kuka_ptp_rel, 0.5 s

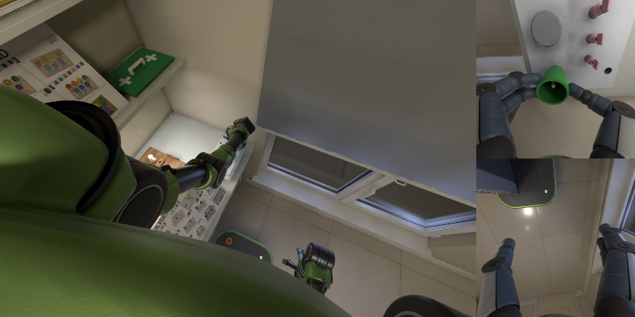R joints -1 -38 112 0 -108 1, 151 -220 118, 11 0 -99, 99 0 11, 126, tips 0 -75 146, 12 74 147, -12 74 147. L joints 0 26 47 -41 -72 -85, 605 290 118, 1 -2 -100, 14 99 -1, 32, tips 0 23 128, 12 -27 129, -12 -26 130. Torso joints 834. Base. Head 25 62. Camera 86 25 1041, 43 20 -88, 42 -91 0

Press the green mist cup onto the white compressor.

R: PTP_REL {A1 0.17, A2 -0.14, A3 0.10, A4 -0.08, A5 0.09, A6 -0.18}
L: PTP_REL {A1 -0.03, A2 -1.43, A3 4.34, A4 0.63, A5 -2.16, A6 -1.97}
L: GRIP(16.9)
